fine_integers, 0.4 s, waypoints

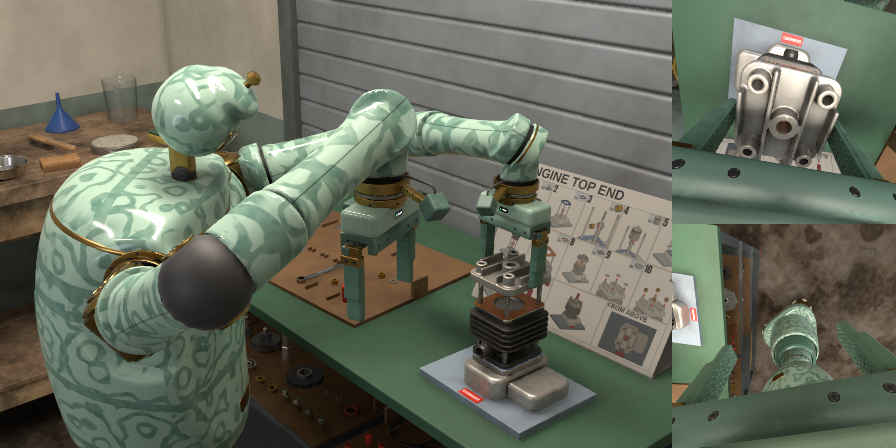R 400 -231 345, 0 0 -100, -44 -90 0, 110. L 585 97 226, -1 -1 -100, -67 74 0, 96. Base. Camera 470 -1203 833, -12 92 -38, 99 12 -3
40001,-23120,34537,30593,-7094,-13,11000,58476,9678,22608,11182,-29182,83,9554,0,0,0

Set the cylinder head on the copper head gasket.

39978,-23121,34545,30594,-7094,-8,11000,58438,9692,21724,11159,-29158,256,8365,15,15,3
